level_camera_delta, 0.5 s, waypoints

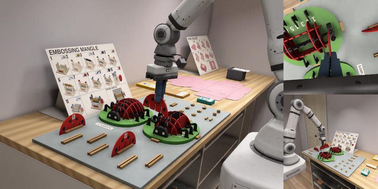R 92 308 1018, 0 100 -1, -76 -1 -65, 2. Base. Camera 459, 3 28 96, 100 -10 0

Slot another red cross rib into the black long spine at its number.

R570510530500467499498 B500500500
